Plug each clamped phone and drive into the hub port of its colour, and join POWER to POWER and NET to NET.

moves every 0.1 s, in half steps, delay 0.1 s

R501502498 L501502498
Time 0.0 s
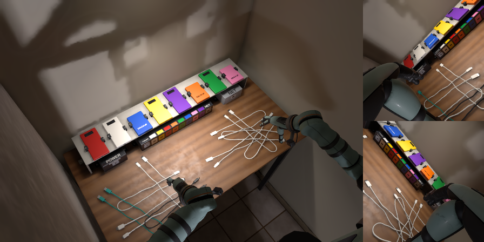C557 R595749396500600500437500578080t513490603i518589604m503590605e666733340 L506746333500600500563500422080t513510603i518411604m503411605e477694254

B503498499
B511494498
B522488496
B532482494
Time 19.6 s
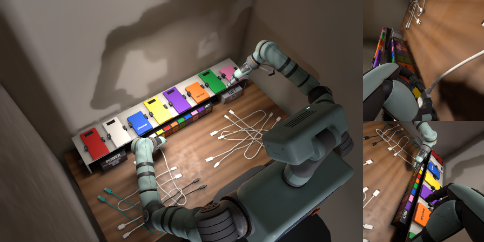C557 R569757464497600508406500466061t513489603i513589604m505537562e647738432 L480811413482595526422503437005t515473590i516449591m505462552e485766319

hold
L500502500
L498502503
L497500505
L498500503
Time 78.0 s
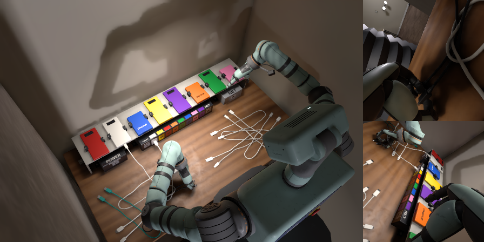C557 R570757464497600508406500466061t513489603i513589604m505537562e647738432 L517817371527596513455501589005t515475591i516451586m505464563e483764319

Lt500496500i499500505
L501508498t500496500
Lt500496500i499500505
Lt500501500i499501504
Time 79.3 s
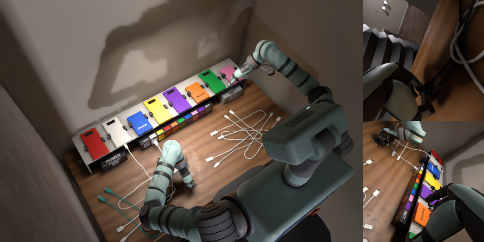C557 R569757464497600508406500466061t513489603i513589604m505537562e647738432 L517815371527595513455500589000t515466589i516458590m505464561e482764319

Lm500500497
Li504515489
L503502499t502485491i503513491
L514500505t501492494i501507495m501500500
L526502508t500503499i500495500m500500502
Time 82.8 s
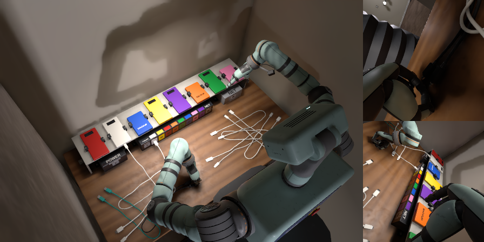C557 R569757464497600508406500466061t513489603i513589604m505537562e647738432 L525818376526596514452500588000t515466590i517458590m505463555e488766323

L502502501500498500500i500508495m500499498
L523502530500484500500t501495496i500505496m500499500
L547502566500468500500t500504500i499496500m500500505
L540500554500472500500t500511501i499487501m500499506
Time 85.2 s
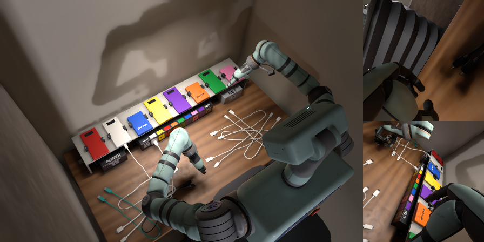C557 R569757464497600508406500466061t513489603i513589604m505537562e647738432 L528803383522596519435500576009t514476590i515445592m505464562e483762326

L499514480499446502500t500496500i501505500
L499516477499440502500
L499516477497440501500e519532426
L500518478497442501500t500498500e527532429
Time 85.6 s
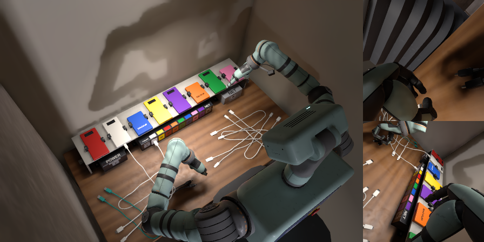C557 R569757464497600508406500466061t513489603i513589604m505537562e647738432 L527806379512596525411500546002t515472591i515450592m505464562e484767312

L500520478497440501500t500501499i500501499e530528428
L497524479497440501500t500498498i500504497m500500499e535526427
L497526479497444501500t500500499i500501499m500499500e543524430
L500532483500454500500t501496499i501504499m500500499e544522443
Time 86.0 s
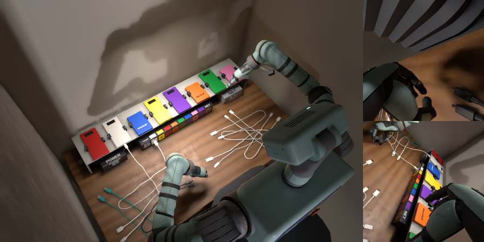C557 R569757464497600508406500466061t513489603i513589604m505537562e647738432 L526810375500597525400500501001t515471590i515452591m505464562e491774296

L501536488500468500500t500499501i499498501m500500501e538516458
L500530493500482500500
L501522496i499497501
L501516498
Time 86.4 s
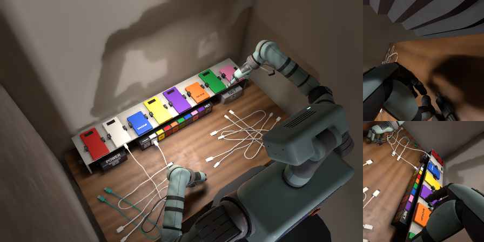C557 R570757464497600508406500466061t513489603i513589604m505537562e647738432 L526816372494597523403500475000t515469590i515453591m506464563e499777287

L500510500
L488510499
L476508503
L468508507t500502501
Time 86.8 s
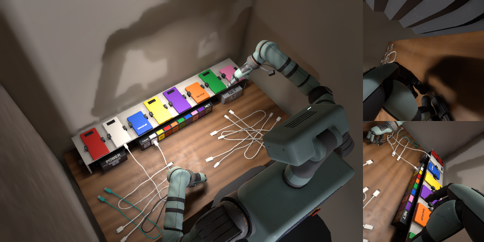C557 R570757464497600508406500466061t513489603i513589604m505537562e647738432 L525818372494597524403500475000t515468589i515451591m506464563e499777287

L469502510
L472502512
L478500514500502500500
L487488508500510500500
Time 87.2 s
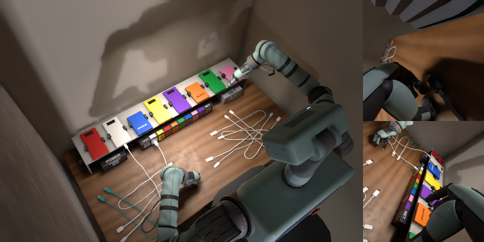C557 R569757464497600508406500466061t513489603i513589604m505537562e647738432 L518819375494597524403500475000t515470590i515451591m506464563e496776289

L493474500502520501500
L495466497504540501500e465482527
L492462497504558501500e453472543
L487464498504568501500e450464553
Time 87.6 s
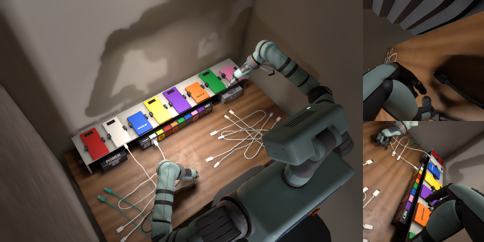C557 R569757464497600508406500466061t513489603i513589604m505537562e647738432 L516813376498597526400500492000t515470590i515451591m506464563e490773293

L487470498504570498500
L488474499504564498500
L488478499504558498500
L491486499503542499500
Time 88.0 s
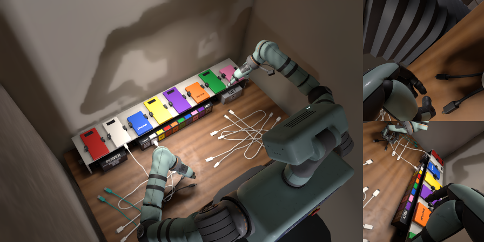C557 R569757464497600508406500466061t513489603i513589604m505537562e647738432 L514806376512596527409500542000t515470590i515451591m506464563e480765305

L496492499501524498500
L498496499500510500500
hold
L501502498500500500500
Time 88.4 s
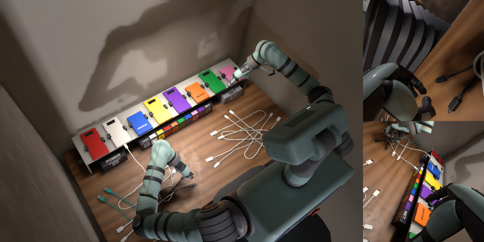C557 R569757464497600508406500466061t513489603i513589604m505537562e647738432 L513803376519595525421500561000t515470590i515451591m506464563e477761311

hold
L500506500t500503500i500497500
L496520499t500506500i499493500
L492538502500498500500t500506500i499494500
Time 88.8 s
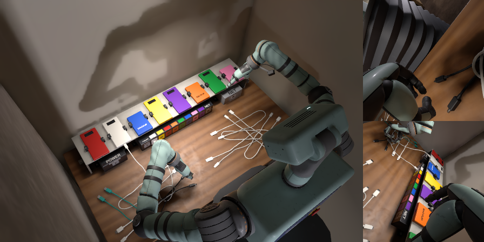C557 R569757464497600508406500466061t513489603i513589604m505537562e647738432 L512804376519595525421500561002t515471590i515450591m506464563e477761311

L491554503500496500500
L492560502e529526500
L494548498e524522500
L499530497
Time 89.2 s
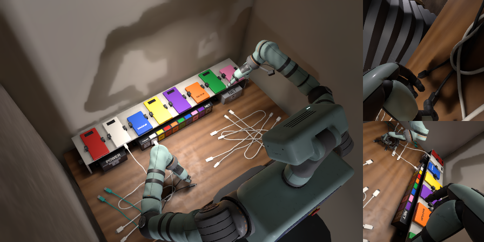C557 R569757464497600508406500466061t513489603i513589604m505537562e647738432 L510816377519595524420501560009t514476590i514445591m505464563e482766311

L501518498
L500512500
L498508499
Li500500501
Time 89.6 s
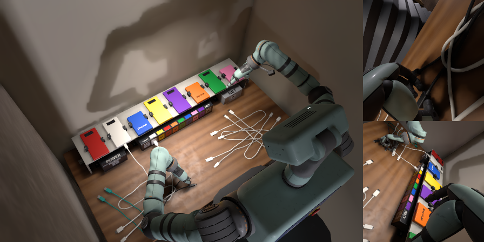C557 R570757464497600508406500466061t513489603i513589604m505537562e647738432 L510819376519595525420500560009t514476590i515445591m505464563e484767311

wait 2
Lt500498501i500502501
Lt500496501i500504501
hold
Li500504501
Lt501498500i501504501
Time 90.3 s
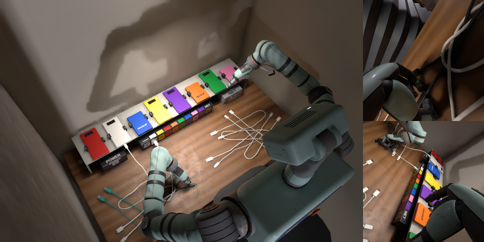C557 R570757464497600508406500466061t513489603i513589604m505537562e647738432 L510819376519595525420500560006t514474590i515447591m505464563e484767311

hold
Lt500503500i500504501
Li500504501
Lt500502501i499499501
Lt501493498i501505498m500500498
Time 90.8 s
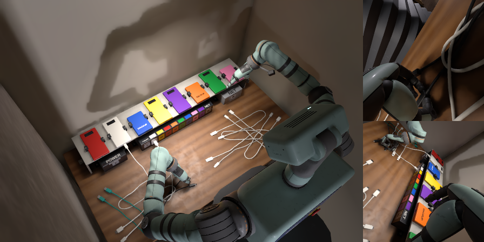C557 R570757464497600508406500466061t513489603i513589604m505537562e647738432 L511819376519595525420500560004t514474590i515451591m506464563e484767311

Lt502485493i502511493m500500497
Lt503481490i504516490
L499506497m500500497
L499502497i501516491m500500497
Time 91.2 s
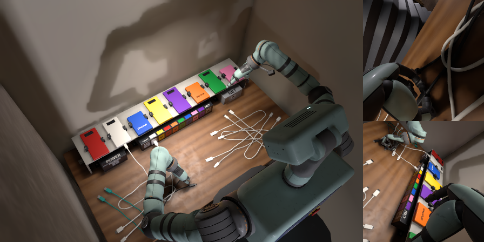C557 R570757464497600508406500466061t513489603i513589604m505537562e647738432 L510819377519595525420500560001t515471589i518452590m506463560e484767311

L501494498
L501480498t503482489i504516489m500500497
L501472498t503486491i503513491
L501482498t502490494i502509494m500500497
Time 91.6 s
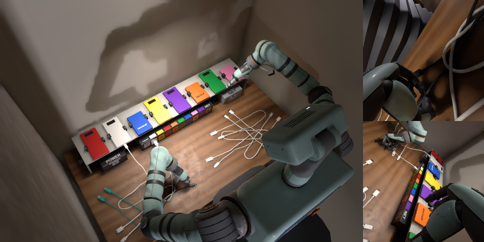C557 R569757464497600508406500466061t513489603i513589604m505537562e647738432 L510816376518595525420500560001t514471590i516452591m506463557e483767311

Lt501492496i501507496
Li501507496m500500498
Lm500499498
hold
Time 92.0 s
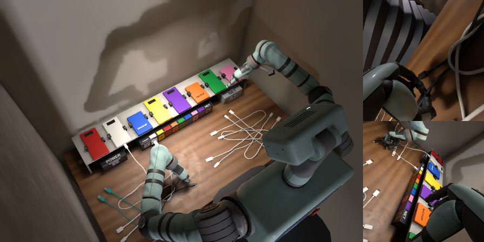C557 R569757464497600508406500466061t513489603i513589604m505537562e647738432 L510814376519595525420500560001t515472590i515452591m506463554e481766311

L503500499500498500500
L508496510500494500500
L516492523500490500500
L528486541500482500500
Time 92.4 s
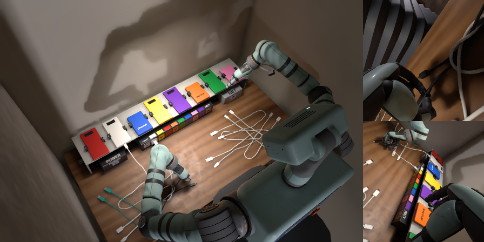C557 R569757464497600508406500466061t513489603i513589604m505537562e647738432 L511813378518595525419500558002t515472590i515452591m506462553e482766311

L539482556500476500500
L541480557502474501500
L537480552502476501500t501491495i502508495
L526486537500482500500t501492496e520506524
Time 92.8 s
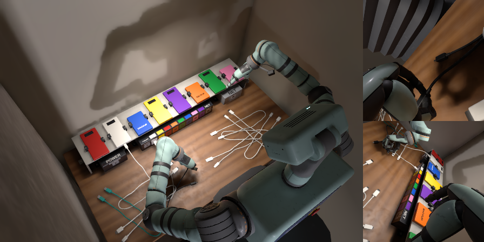C557 R569757464497600508406500466061t513489603i513589604m505537562e647738432 L518810389513595527410500544002t515472590i515452591m506462553e485766318

L515494520501490498500
L507498507
L502500501502498501500i500507496
hold
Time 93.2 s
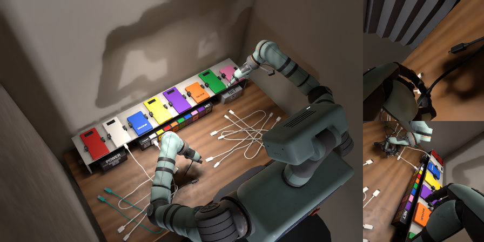C557 R569757464497600508406500466061t513489603i513589604m505537562e647738432 L522807395512595529407500536001t515472590i517452591m506462553e488767322

hold
hold
L496488499500490500500
L486476500500476500500
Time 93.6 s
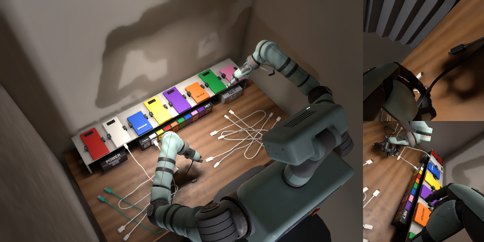C557 R569757464497600508406500466061t513489603i513589604m505537562e647738432 L522807395511595529406500535002t515472590i515452591m506462553e488767322

L458476498500460500500
L430480500500446500500
L412490501500442500500
L402498501501440498500i502508495
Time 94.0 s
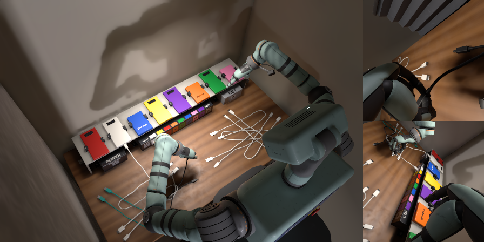C557 R570757464497600508406500466061t513489603i513589604m505537562e647738432 L513802395502595531400500507002t515472590i515452591m506462553e484767315

L400504504500440500500t501490495i502510494e496504463
L403514511500442500500t501488493i502512492
L418532524502452501500t502486492i503513491
L438546535501462503500t502484491i503515490
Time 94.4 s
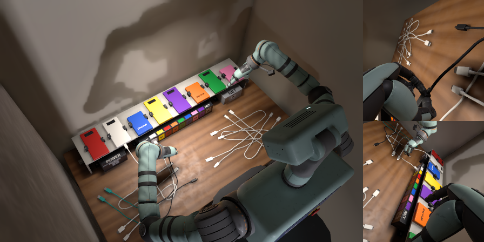C557 R569757464497600508406500466061t513489603i513589604m505537562e647738432 L490803397489595528408501462001t515472590i516452591m506462553e483767307

L461542532501476503500t502482489i503516488
L484530520502488501500
L494514508
Lt502486492i503513491
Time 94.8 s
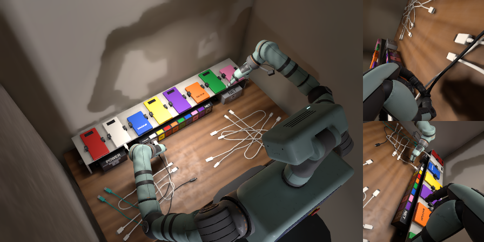C557 R569757464497600508406500466061t513489603i513589604m505537562e647738432 L480811403484595526417501444001t514471590i515452591m506462553e485768311

L503502499t501490495i502509494m500499499
Lt501493496i502508495
hold
hold
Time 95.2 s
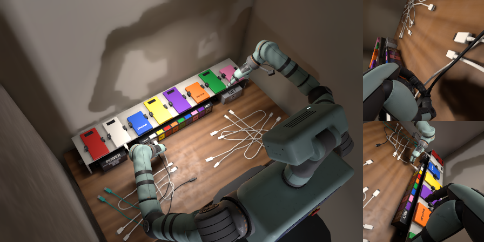C557 R569757464497600508406500466061t513489603i513589604m505537562e647738432 L480811404483595526417500444002t514472590i516452591m506462552e485768312

hold
L484502501502496497500
L470502509506492492500
L468502512508492491500
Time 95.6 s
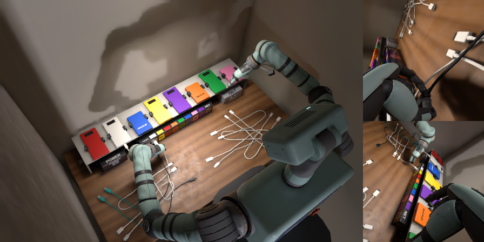C557 R569757464497600508406500466061t513489603i513589604m505537562e647738432 L479811404484595526418502443002t515472590i517452591m506461552e485768312

L470502511507494493500
L479502510506496495500
L488500507
L496500502501498498500
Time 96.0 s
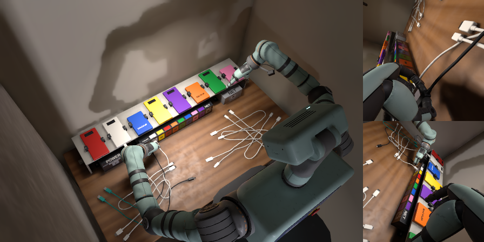C557 R569757464497600508406500466061t513489603i513589604m505537562e647738432 L472812407488594531421510439002t515472590i517452591m506461552e485767315

hold
hold
hold
hold
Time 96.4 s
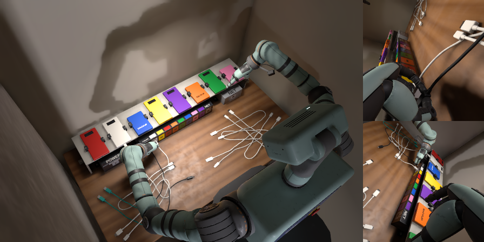C557 R569757464497600508406500466061t513489603i513589604m505537562e647738432 L472812407489594531422511439002t515472590i517452591m506461552e485767315

hold
hold
hold
hold
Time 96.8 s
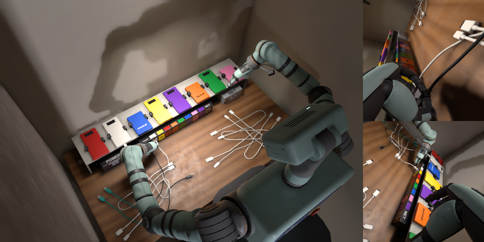C557 R569757464497600508406500466061t513489603i513589604m505537562e647738432 L472812407489594531422511439002t515472590i517452591m506461552e485767315

hold
L501502503
L498502506
L498500506
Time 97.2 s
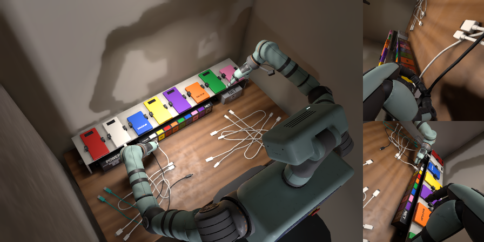C557 R569757464497600508406500466061t513489603i513589604m505537562e647738432 L472812408489594531422511439002t515472590i517452591m506461552e485767316

L498500503
L498502503
L497502505
Lt501492496i500508495m500501501
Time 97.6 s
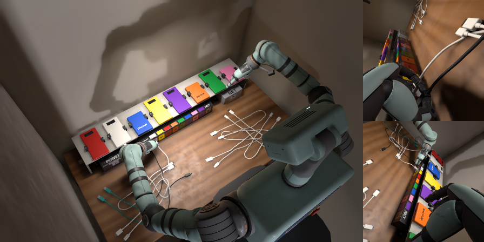C557 R569757464497600508406500466061t513489603i513589604m505537562e647738432 L471812409489594531422511439002t515472590i517452591m506461552e485766317

L496500502t501489495i500510494
Lt501487494i501511493
L499502502t501485493i501513492
Lt502483491i498514490
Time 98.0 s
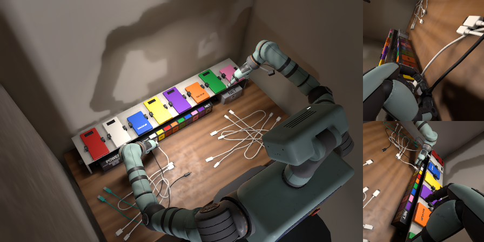C557 R569757464497600508406500466061t513489603i513589604m505537562e647738432 L471812409489594531422511439002t515472590i520453591m506462553e484766318

L501500503t503482489i501516488
Lt503482489
hold
hold
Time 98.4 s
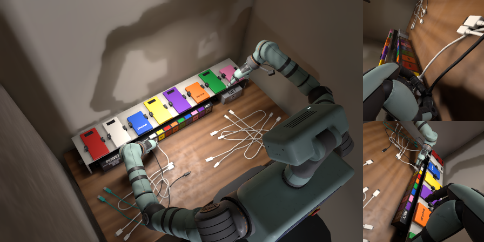C557 R570757464497600508406500466061t513489603i513589604m505537562e647738432 L471812410489594531422511439002t516472590i516452591m506462553e485766318

hold
hold
L497500501t502480487i504518487
L494500501t502478485i505519485
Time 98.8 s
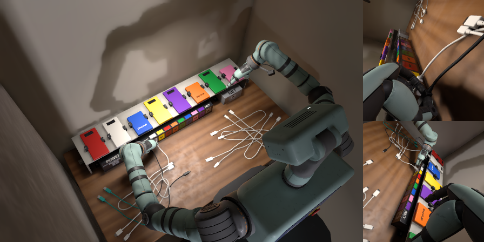C557 R569757464497600508406500466061t513489603i513589604m505537562e647738432 L471812410489594531421511439002t516472591i516453591m506462553e485766318

L493500503t502476484i505521484
L493500503
L493502503i505521483
L493504503
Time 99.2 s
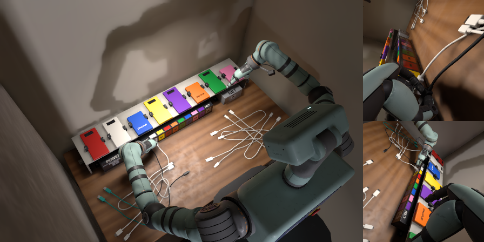C557 R570757464497600508406500466061t513489603i513589604m505537562e647738432 L471811410489594531421511439001t518471591i515452592m506462553e484765319

L492502502
L491500503i505522481
L491500506
L493500507
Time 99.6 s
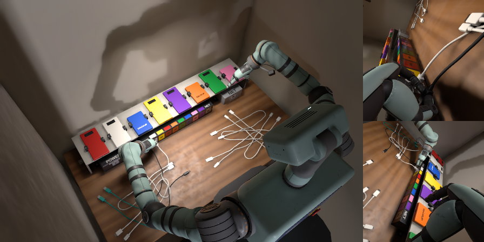C557 R570757464497600508406500466061t513489603i513589604m505537562e647738432 L470811411489594531421511439001t518470591i516452592m506462553e484765320

L494502505
L494504505
L492502504
hold
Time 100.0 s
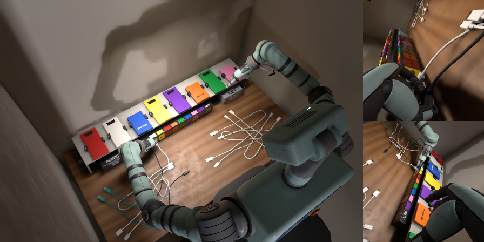C557 R570757464497600508406500466061t513489603i513589604m505537562e647738432 L470812411489594531421511439001t518471591i516452592m506462553e484764321

L491500506
Lt499477483
hold
hold
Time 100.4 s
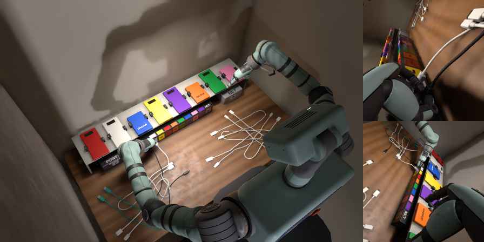C557 R570757464497600508406500466061t513489603i513589604m505537562e647738432 L469811412489594531421511439001t518471591i516452592m505462553e484764321

L494502501
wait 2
L493500503
L491502503
hold
L488500504
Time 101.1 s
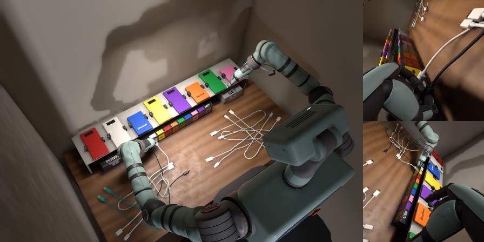C557 R570757464497600508406500466061t513489603i513589604m505537562e647738432 L469812412489594531421511439001t518470591i516452592m505462553e484764321

L488498504t498478484
L490498508t500477483i505522483
L492498509
L490500508
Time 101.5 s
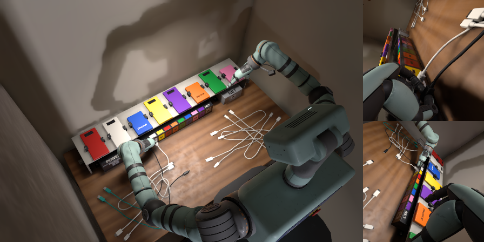C557 R570757463497600508406500466061t513489603i513589604m505537562e647738432 L469811412489594531421511439001t518471591i516452592m505462553e484764322

L487500508
hold
hold
hold
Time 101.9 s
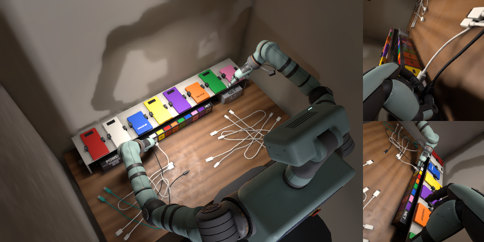C557 R570756463497600508406500466061t513489603i513589604m505537562e647738432 L469811412488594532421511440001t519470591i515452592m505463553e484764322

hold
L489502505t499485491i503515491
L492502504t500497499i501503499
Lt500501500i500499500
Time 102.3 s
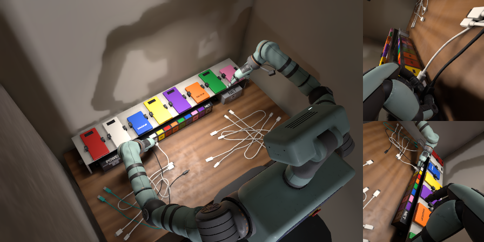C557 R570756463497600508406500466061t513489603i513589604m505537562e647738432 L469811412488594532421511440001t519470591i515452592m505463553e484764322

L494502501497498501500t500502500i500498500
L505502489492502509500t499502500i499498500
L515502479485506514500t500503500i500497500
L519502472489506509500t500504500i499496500
